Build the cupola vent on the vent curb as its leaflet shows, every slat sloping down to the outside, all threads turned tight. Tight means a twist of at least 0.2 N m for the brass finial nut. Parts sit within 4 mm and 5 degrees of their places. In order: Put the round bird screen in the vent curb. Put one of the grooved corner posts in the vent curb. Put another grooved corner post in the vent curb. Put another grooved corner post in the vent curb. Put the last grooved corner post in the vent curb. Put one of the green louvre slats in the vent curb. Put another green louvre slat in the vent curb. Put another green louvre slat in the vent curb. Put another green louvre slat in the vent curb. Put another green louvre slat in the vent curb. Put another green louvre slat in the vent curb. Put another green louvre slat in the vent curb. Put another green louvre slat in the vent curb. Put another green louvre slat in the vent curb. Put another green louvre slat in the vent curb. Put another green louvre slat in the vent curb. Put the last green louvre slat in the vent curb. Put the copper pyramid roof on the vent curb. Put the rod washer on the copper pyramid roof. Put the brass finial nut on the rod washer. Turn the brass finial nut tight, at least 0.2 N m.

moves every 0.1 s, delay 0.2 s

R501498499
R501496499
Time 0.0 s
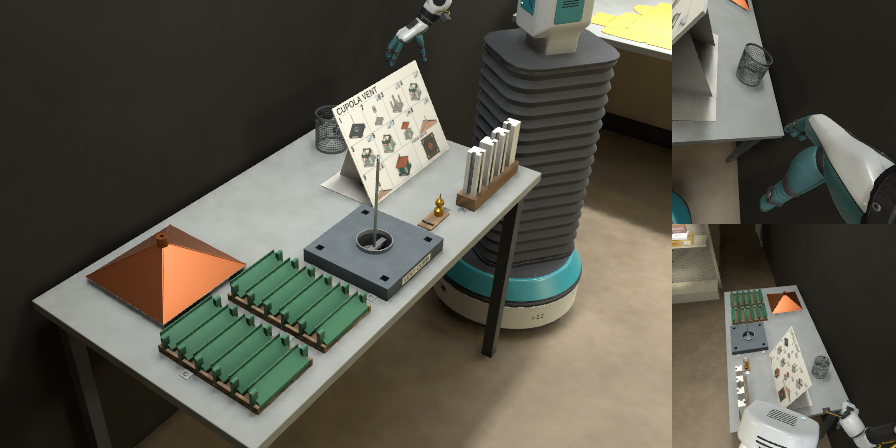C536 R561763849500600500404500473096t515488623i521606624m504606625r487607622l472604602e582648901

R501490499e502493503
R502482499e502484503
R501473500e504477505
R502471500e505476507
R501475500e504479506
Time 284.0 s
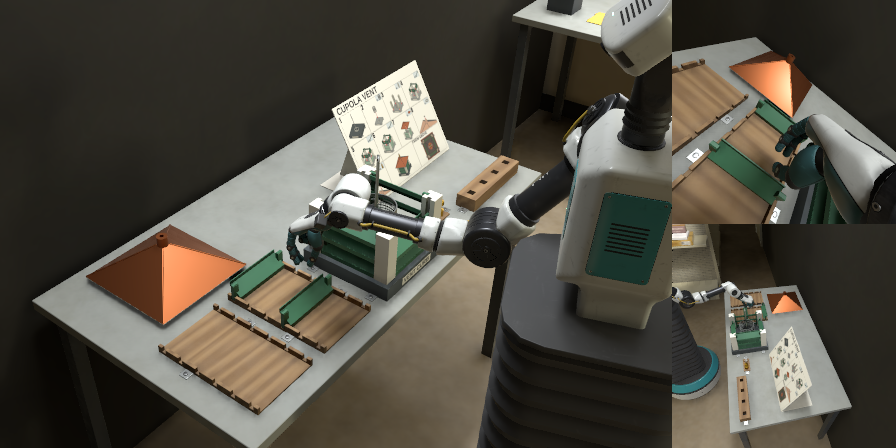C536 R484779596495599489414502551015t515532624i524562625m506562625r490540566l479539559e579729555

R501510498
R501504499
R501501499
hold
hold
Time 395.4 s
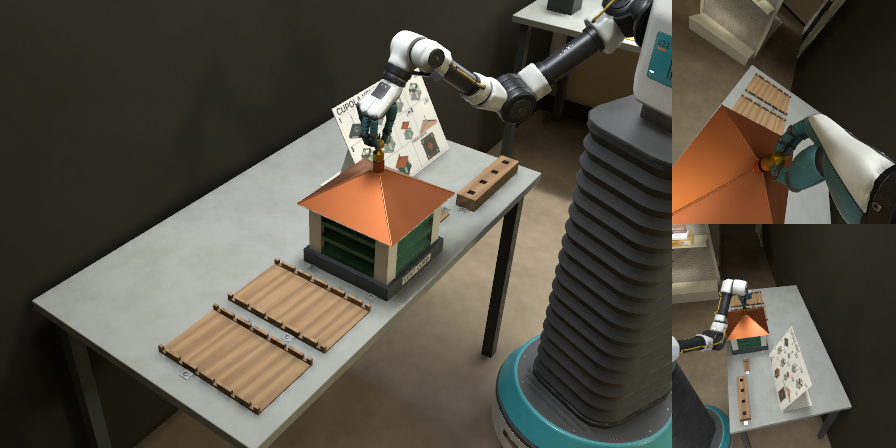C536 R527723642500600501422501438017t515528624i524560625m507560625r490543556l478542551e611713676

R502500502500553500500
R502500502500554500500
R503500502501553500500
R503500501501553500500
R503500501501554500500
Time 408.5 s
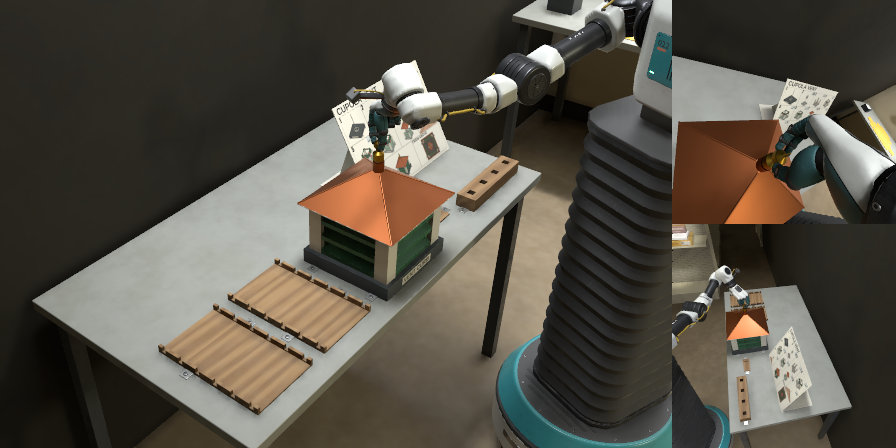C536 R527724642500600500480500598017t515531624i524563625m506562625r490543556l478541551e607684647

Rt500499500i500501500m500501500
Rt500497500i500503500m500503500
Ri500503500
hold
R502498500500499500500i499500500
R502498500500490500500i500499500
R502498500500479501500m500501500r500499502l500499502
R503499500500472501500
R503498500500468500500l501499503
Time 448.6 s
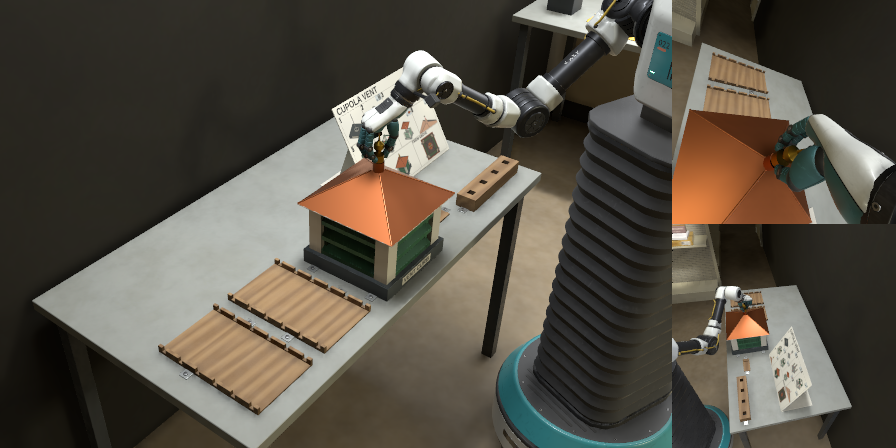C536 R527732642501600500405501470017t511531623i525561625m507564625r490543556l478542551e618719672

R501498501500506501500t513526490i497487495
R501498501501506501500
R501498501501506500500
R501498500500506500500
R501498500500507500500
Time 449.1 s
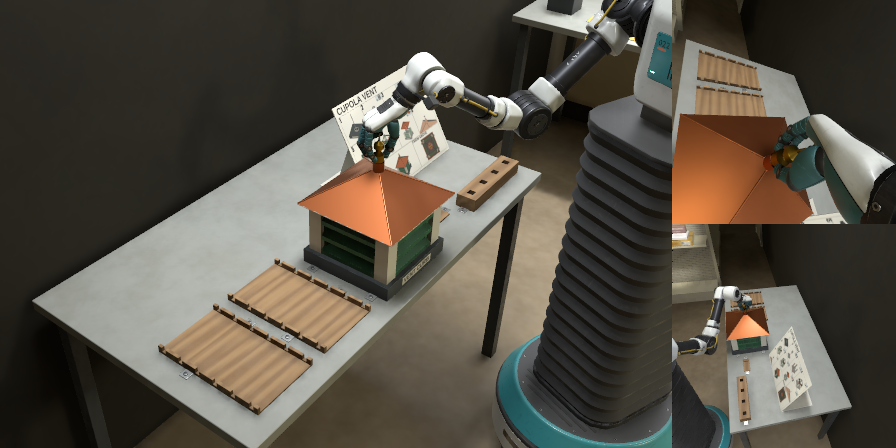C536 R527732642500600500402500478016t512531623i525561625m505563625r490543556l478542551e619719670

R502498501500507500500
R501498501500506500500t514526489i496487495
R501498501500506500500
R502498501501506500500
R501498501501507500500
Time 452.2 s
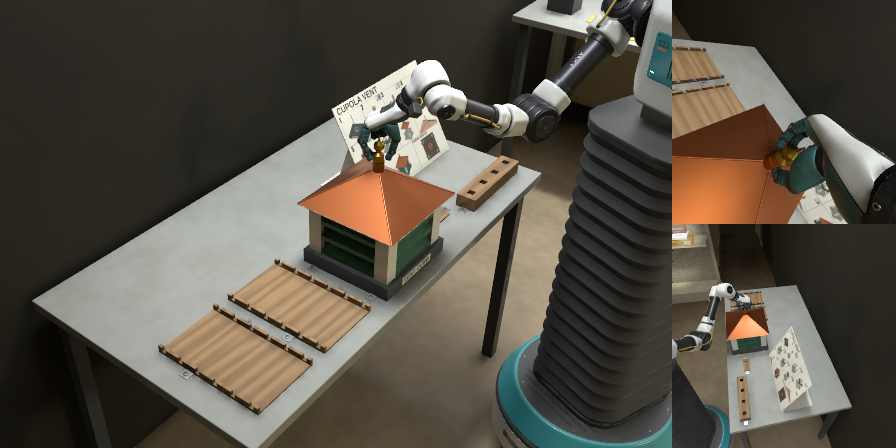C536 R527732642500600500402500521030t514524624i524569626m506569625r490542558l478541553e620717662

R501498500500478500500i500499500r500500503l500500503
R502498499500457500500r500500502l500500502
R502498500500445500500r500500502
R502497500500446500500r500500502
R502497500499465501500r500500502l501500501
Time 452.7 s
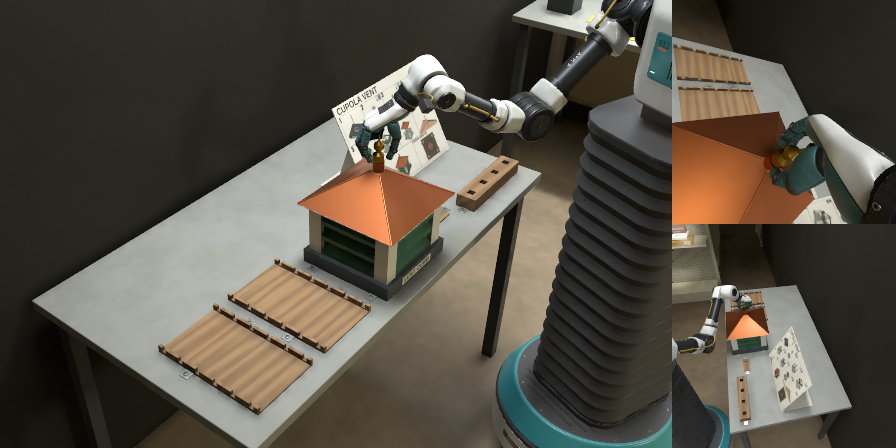C536 R528732642501600500404501472032t515523624i524570626m507570625r490541564l478540558e618719671

R502497499499485501500
Rr500499501
hold
hold
R501498501t500504500i500494499m500495500
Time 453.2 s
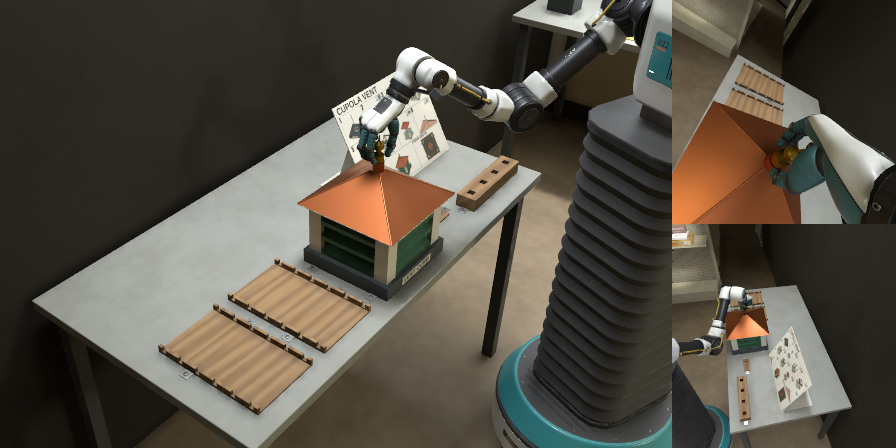C536 R528732642500600500418500443032t515523624i524570626m507570625r490541566l479540559e615718677

hold
Ri500494500m500495500
Rt500503500i500496500m500495500
Rt500503500i500501500m499500500
hold
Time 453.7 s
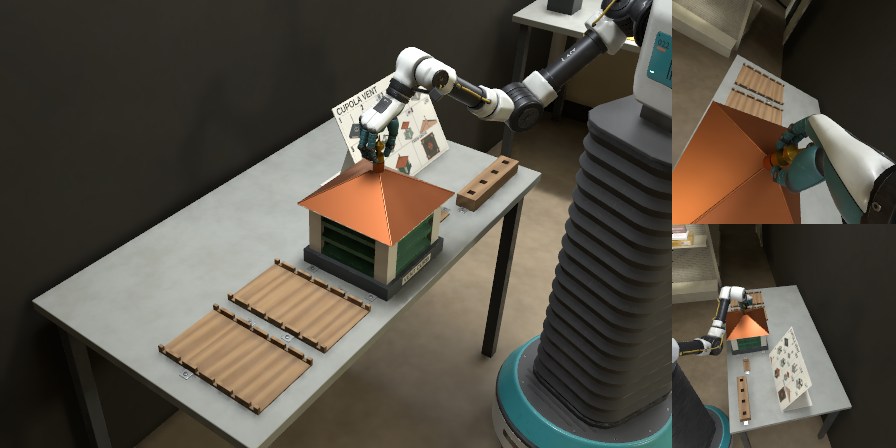C536 R527732642500600500417500444024t515527624i524565625m507566625r490540566l479540559e615718677

Rt500499500i500499500m500498499
Rt501511497i499492498m500492497r500500499l500500499
R501498500500502500500t502522492i498486496m500486495r500500497l500500497
R501498500500504500500t503530488i497484494m499483493
R502498500500505500500t502526490i498487495m499486494r500500497
R502497500500505500500t501519494i498490497m499489496r500500497l501501498
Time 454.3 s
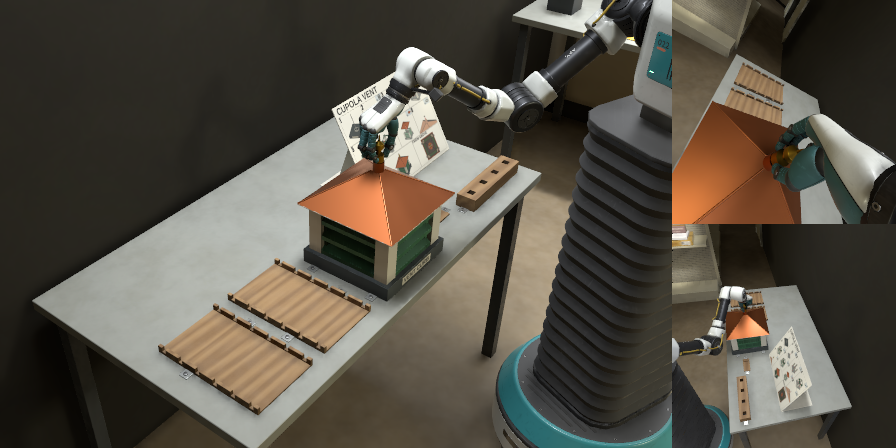C536 R527732642500600500416500445018t516530623i524562625m506564625r490540564l479540557e615718677

R501497500500505500500m500489496l501501498
R501498500500505500500t502522492i498489497m500487495r500500497l501501498
R501498500500506501500t503526490i498487496m500486494r500500497l500500498
R501498501501506501500t504529488i498486495m499484493l500500498
R501498501501505500500r500501497l500500498
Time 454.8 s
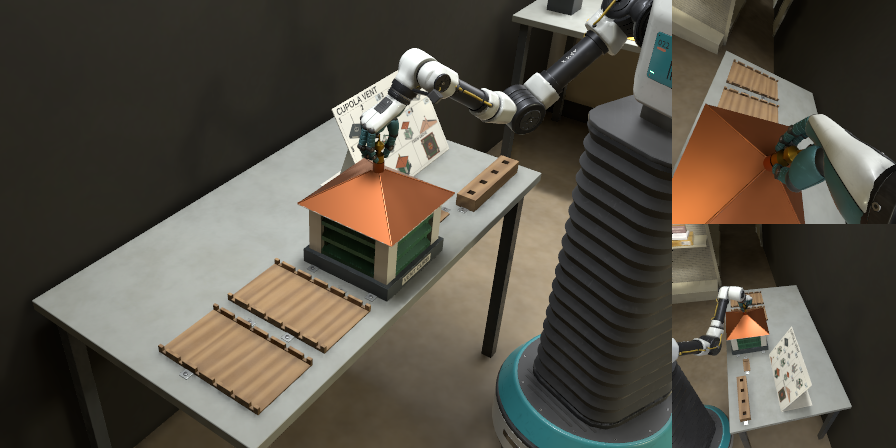C536 R527732642500600499411500454017t514530623i524561625m506564625r491540560l479541554e617718675

R501498501500505500500
R501498501500506500500l500501499
R501498501500506500500
R501498501500505500500t507528488r499501499l500501499
R501498501501505500500
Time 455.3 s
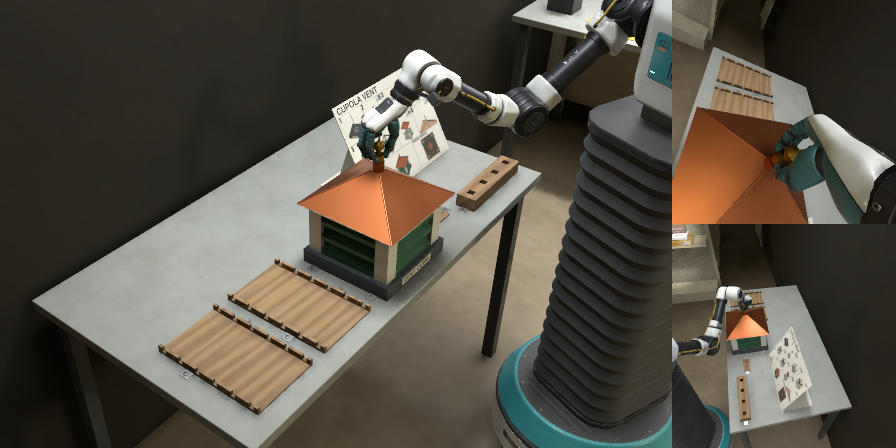C536 R528732642500600499407500462017t513531623i524561625m506564625r491541557l479541552e618719673

R501498501501506500500
R501498501500506500500r500502499
R501498502500506500500
R501498502501506500500
R500498502501506500500t510528488m499483492
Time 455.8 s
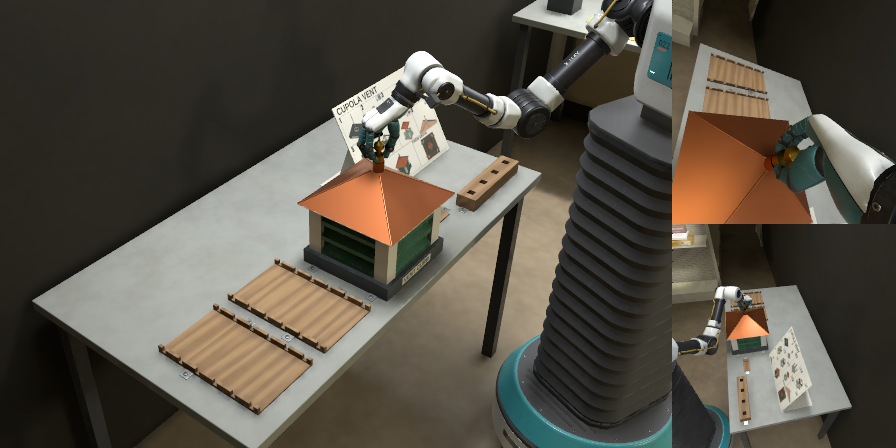C536 R528732642500600499405500470017t512531623i524560625m506564625r490542556l478542551e618719672

R500497502500506500500
R501497502500506500500
R501498502501506500500
R501498502501506500500t512529488i498489496
R501497502501506500500
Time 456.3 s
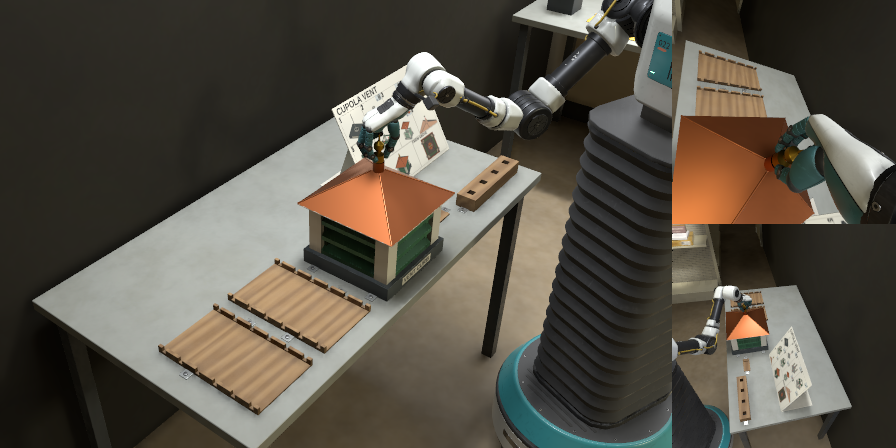C536 R527732641500600499402500479016t511531623i524559624m505565625r490543555l478542551e619719670

R501497502500506500500
R501497501500506500500
R500498501500506500500
R500497501501506500500t512528488i496488495
R501497501501506500500
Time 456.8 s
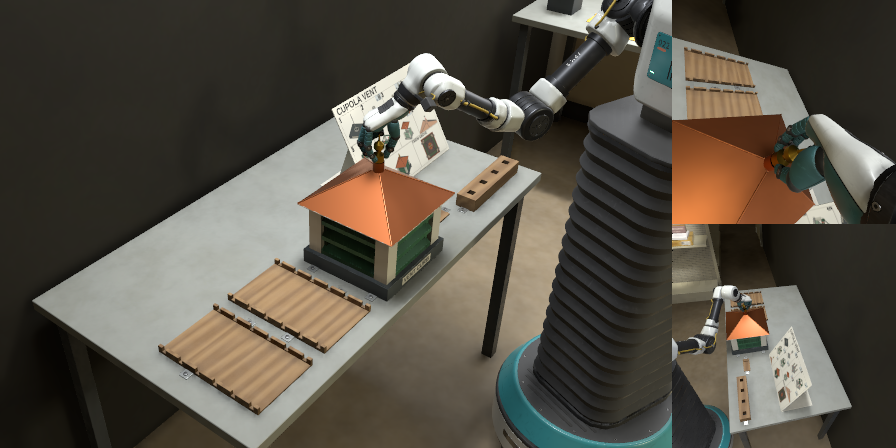C536 R527732642500600499401500488015t512531623i525559625m504564625r490543555l478542551e619719668

R500497501500506501500
R500497501500507501500t514528488i496488495
R501497501500507500500
R500497501500506500500
R500497502501506500500
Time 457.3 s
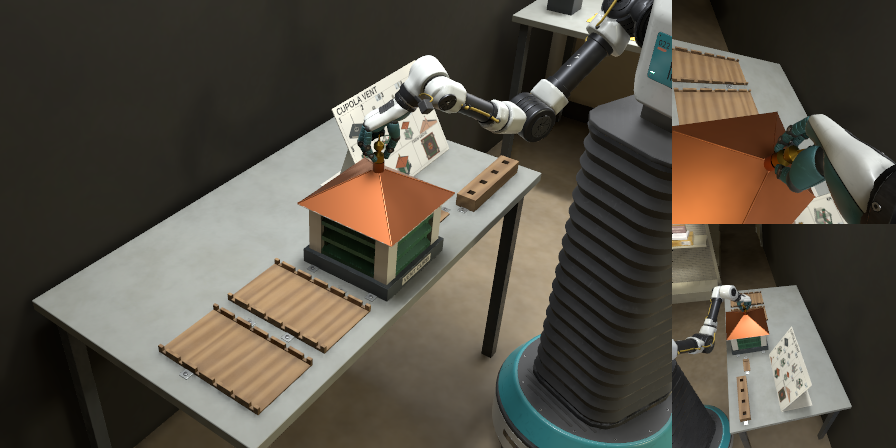C536 R527732642500600500400500496015t511531623i525559624m504564625r490543555l478542551e620719667

R500497502501507500500t515529487m501483492
R500497502500507500500
R500497502500507500500
R501497502500506501500t516529487
R501497501500506501500
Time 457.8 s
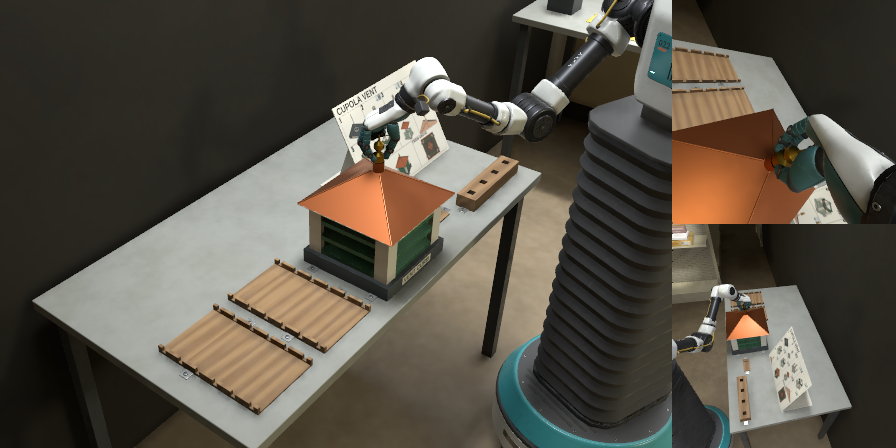C536 R527732642500600500400500506016t511531623i525559624m506564625r490543555l478542551e620718664

R501497501500506500500
Rt518529487i496488495
R500497502501503500500
hold
R501497502
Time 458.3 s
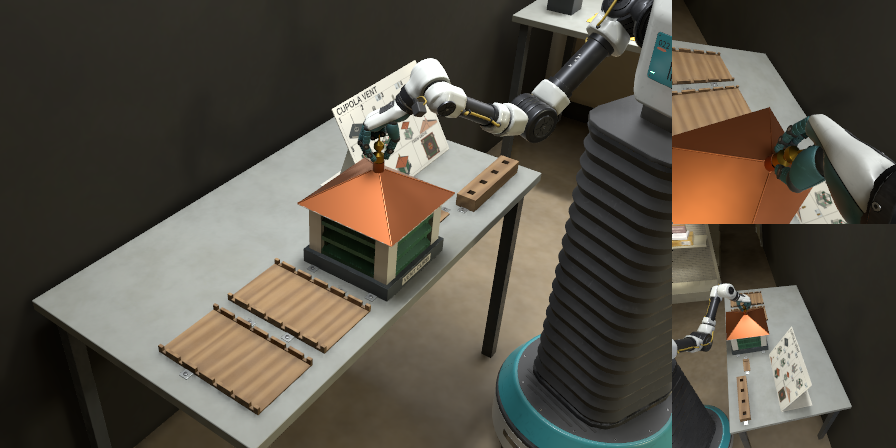C536 R527732641500600500401500512016t511531623i524559624m506564625r490543555l478542551e620717663

hold
Rt510516496i498494498m500490497
Rt499500500i500499500m500499500
Rt500498500i500502500m500502500
R501498502t500496500i500504500m500504500
Rt502492500i500511500m500509499r500499502l500499501
Rt504492500i500512500m500507499r500496503l501497503
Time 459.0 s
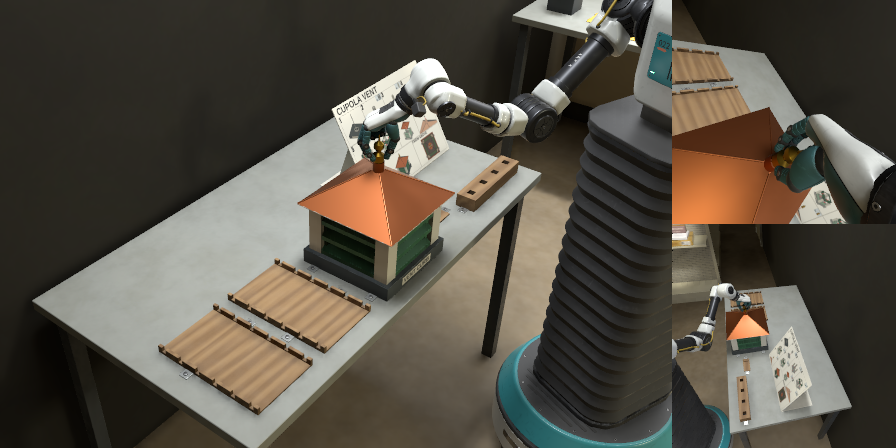C536 R527732642500600500401500512021t510528624i525561625m506566626r490543555l478542551e620717663

Rt504494501i499510501m500504500r500499505l501498505
Rt503499501i499503501r500499504l500499503
R502495498r500500507l500500502
R501489499m500499500l500500503
R501480500500499500500
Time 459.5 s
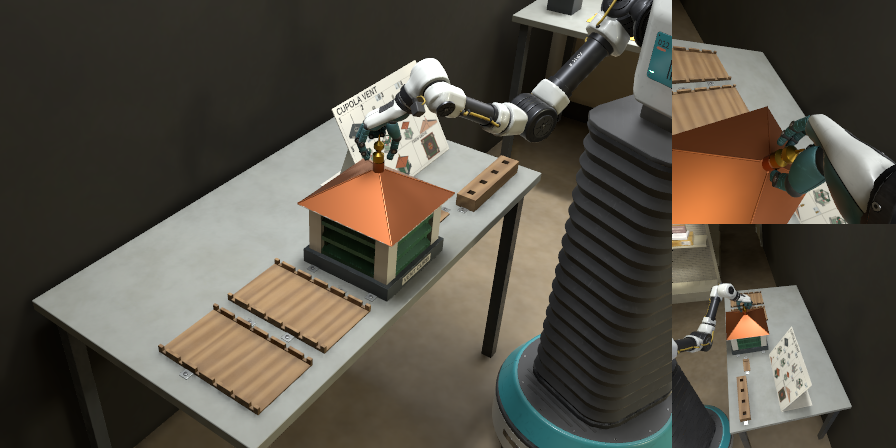C536 R527732642500600500401500513038t515520624i524573626m506573625r490541561l479540555e620717663

R501472500500498500500l500500503
R502467500500497500500
R504465500500497500500l500500502
R508462500500497500500
R515461500500497500500
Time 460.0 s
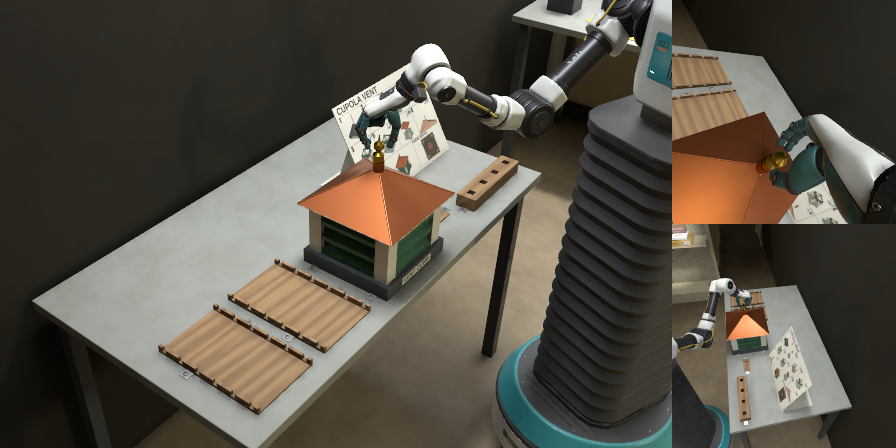C536 R527720642500600500401500510036t515521625i524572626m506572625r490540566l478539559e616712661

R521459501500497500500
R525458501500496500500
R524462501500496500500
R519471501
R512481501500499500500
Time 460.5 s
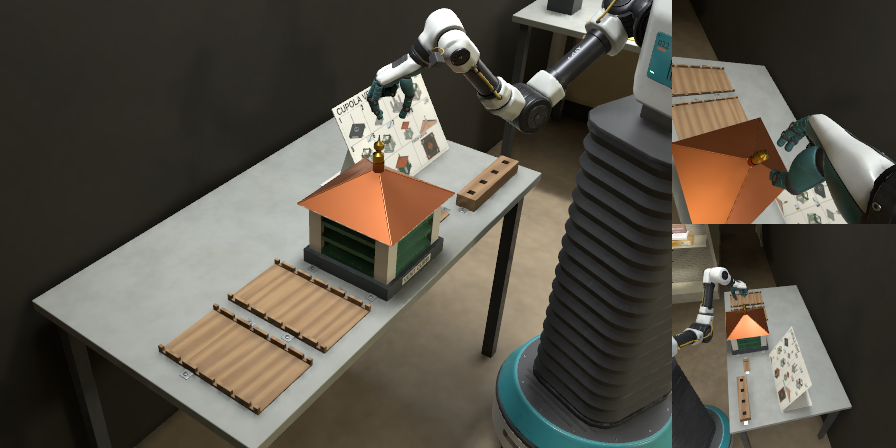C536 R534702643500600500400500505036t515521625i524572626m506572625r490540566l478539560e614708658

R506491500
hold
hold
hold
hold
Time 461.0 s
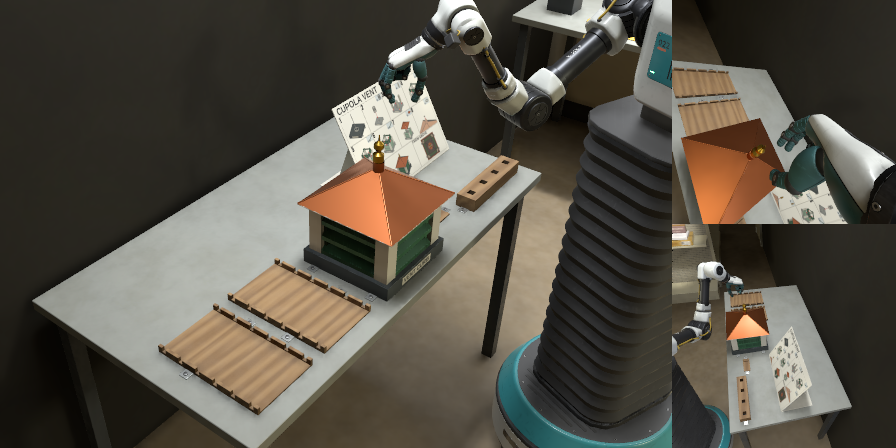C536 R539694643500600500400500503036t515521625i524572626m506572625r490540566l478539560e613706656

hold
hold
hold
hold
hold
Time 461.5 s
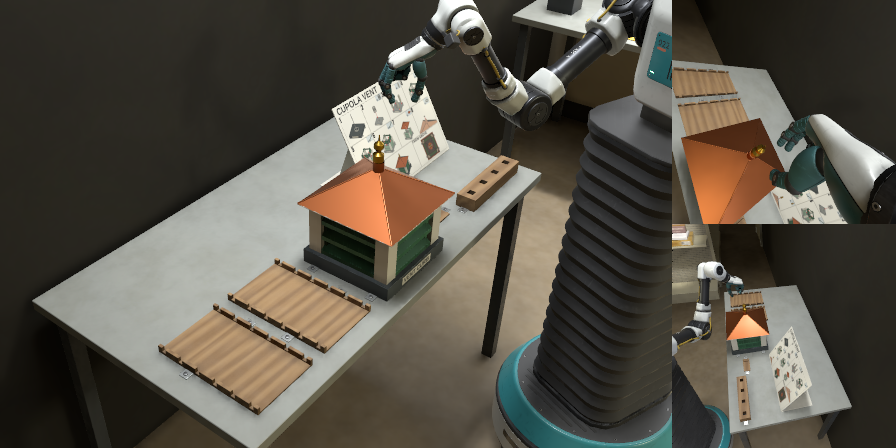C536 R539694643500600500400500503036t515521625i524572626m506572625r490540566l478539560e613706656

hold
hold
hold
hold
hold
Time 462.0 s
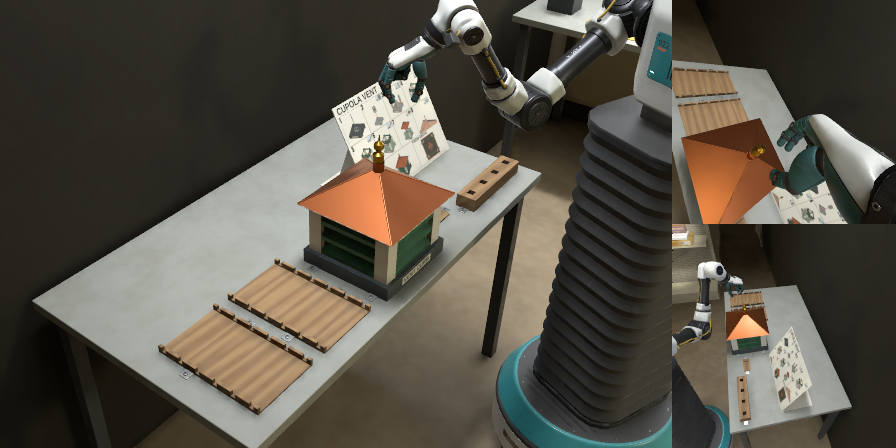C536 R539694643500600500400500503036t515521625i524572626m506572625r490540566l478539560e613706656

done
